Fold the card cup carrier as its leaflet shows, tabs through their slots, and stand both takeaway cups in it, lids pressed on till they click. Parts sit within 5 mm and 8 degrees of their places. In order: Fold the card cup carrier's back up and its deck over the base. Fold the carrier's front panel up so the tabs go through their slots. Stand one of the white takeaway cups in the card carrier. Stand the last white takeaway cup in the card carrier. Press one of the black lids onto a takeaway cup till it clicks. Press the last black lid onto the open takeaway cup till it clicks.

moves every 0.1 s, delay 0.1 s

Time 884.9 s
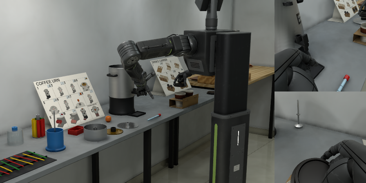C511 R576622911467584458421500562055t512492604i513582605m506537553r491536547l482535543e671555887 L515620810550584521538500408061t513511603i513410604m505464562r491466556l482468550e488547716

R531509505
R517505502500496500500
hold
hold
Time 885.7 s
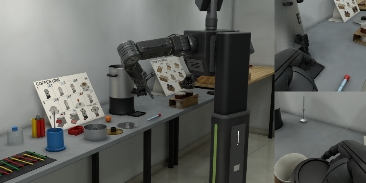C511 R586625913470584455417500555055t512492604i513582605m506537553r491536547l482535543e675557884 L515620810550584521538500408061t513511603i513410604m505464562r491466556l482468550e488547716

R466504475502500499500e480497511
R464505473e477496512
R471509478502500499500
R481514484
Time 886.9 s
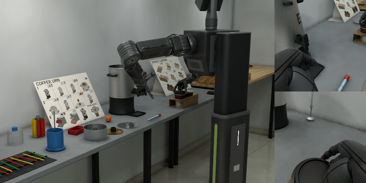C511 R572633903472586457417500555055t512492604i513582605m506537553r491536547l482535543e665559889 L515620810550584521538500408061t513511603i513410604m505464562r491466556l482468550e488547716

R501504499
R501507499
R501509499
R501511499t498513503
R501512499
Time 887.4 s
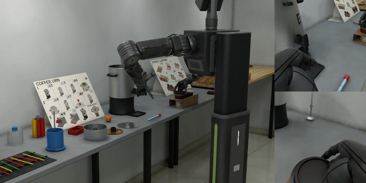C511 R572634903471586457417500555056t514491604i513582605m506537553r491536547l482535543e664560888 L515620810550584521538500408061t513511603i513410604m505464562r491466556l482468550e488547716

R501513499
Rt498513503i500487502m500501500
R501511498
R501505498
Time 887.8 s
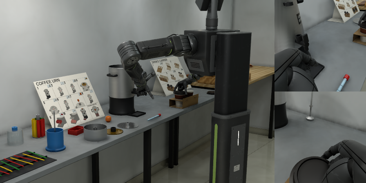C511 R572635903471586458417499555056t516490604i513581605m505537552r491536547l482535543e664561888 L515620809550584521538500408061t513511603i513410604m505464562r491466556l482468550e487547716

R501498497
R501495498
R501492498
R501491498
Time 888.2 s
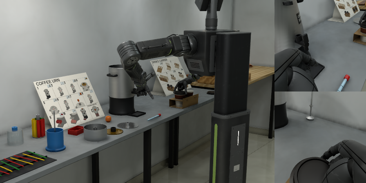C511 R572634903472586457417500555056t514491604i513581605m505538552r491536547l482535543e665560889 L515620810550584521538500408061t513511603i513410604m505464562r491466556l482468550e487547716

R501490498t501513503i500487501
R501493498
hold
hold
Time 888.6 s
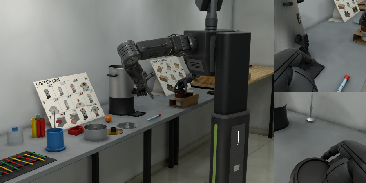C511 R572631903472586457417500555056t514491604i513581605m505538552r491536547l482535543e666558889 L515620810550584521538500408061t513511603i513410604m505464562r491466556l482468550e488547716

hold
R500503499
R501506499
R501506499
R501505499t501510502i500491501
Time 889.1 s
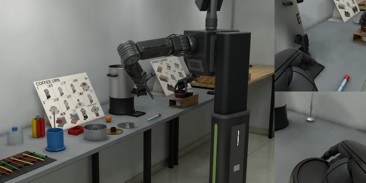C511 R572633903472586457417500555056t514491604i513581605m505538552r491536547l482535543e665559888 L515620810550584521538500408061t513511603i513410604m505464562r491466556l482468550e488547716

R500503499t500503501i500497501
Rt500499500i500501500
Ri500501500
Rt500499500i500501500
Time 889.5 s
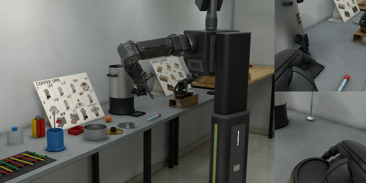C511 R572634903472586457417500555058t514490604i512583605m505538552r491536547l482535543e665560888 L515620810550584521538500408061t513511603i513410604m505464562r491466556l482468550e488547716

Ri500502500
Ri500503500
Ri501504499m500499502r500500501l500500501
Rt499500500i500503499m500499506r500500503
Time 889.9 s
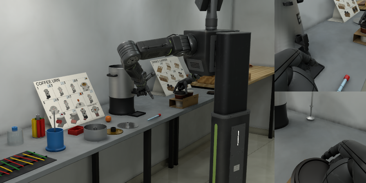C511 R572634903472586457417500555060t514489603i512586605m505538552r491536547l482535543e665560888 L515620810550584521538500408061t513511603i513410604m505464562r491466556l482468550e488547716

Ri500503499m500498506r500499503l500498504
Rm500499506r500499505l500499503
Rt499500500m500500504l501498503
Rm500501503r500501503l501499503
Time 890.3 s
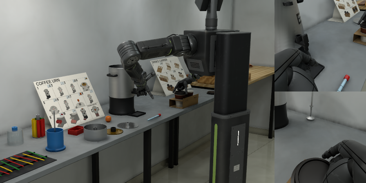C511 R572634903472586457417500555060t514489603i513589604m505536559r491535551l482534546e665560888 L515620810550584521538500408061t513511603i513410604m505464562r491466556l482468550e488547716

Rr500500502
Rm500500501
Rl500500501
Rr500499501
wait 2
R505489502e505492500
R509479506e510487499
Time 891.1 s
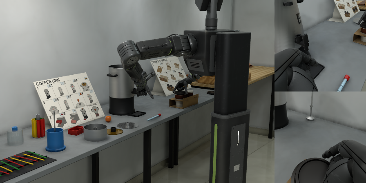C511 R572634903472586457417500555061t513489603i513589604m505537562r491534555l482533550e665559888 L515620810550584521538500408061t513511603i513410604m505464562r491466556l482468550e488547716

R515472511500504500500
R519471516500508500500
R525477521500514500500
R529483524500519500500
